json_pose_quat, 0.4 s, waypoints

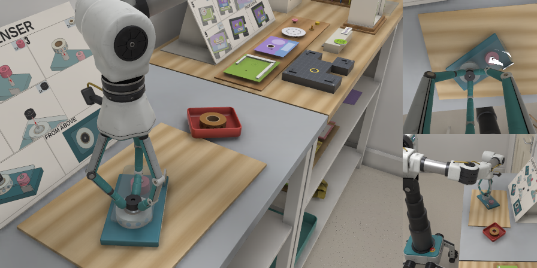R 501 115 58, 0 0 -100, -53 -85 0, 21, tips 0 -17 198, 15 8 198, -14 9 199. Camera 73 537 592, 47 -68 -56, -81 -58 2
{"arm": {"position": [0.501, 0.115, 0.058], "rotation": [0.001, -0.961, 0.277, 0.002], "gripper": 0.021, "thumb": [0.000, -0.017, 0.198], "index": [0.015, 0.008, 0.198], "middle": [-0.014, 0.009, 0.199]}}

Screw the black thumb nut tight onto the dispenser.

{"arm": {"rotation": [0.001, -0.884, 0.467, 0.002], "gripper": 0.006, "thumb": [0.000, -0.001, 0.193], "index": [-0.008, -0.003, 0.189], "middle": [0.004, -0.007, 0.190]}}
